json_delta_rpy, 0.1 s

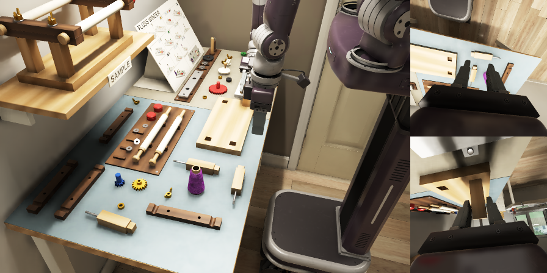R 385 -51 76, 3 75 -67, -100 3 -1, 36. L 310 321 200, 0 0 -100, -1 100 0, 38. Base. Camera 278 1011 700, 19 -76 -63, -97 -25 1

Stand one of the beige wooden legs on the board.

{"right": {"position": {"x": 0.1, "y": -0.1, "z": 0.3}, "grip": 0.45}}
